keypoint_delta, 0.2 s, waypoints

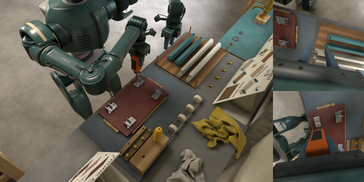R 20 743 715, 1 100 0, 76 -1 -65, 42. L 189 768 862, -1 100 -1, 65 2 76, 40. Base. Camera 963, 2 81 59, 100 -2 0

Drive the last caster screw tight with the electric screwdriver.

R501505503509500492491500508 L500500500 B500500500
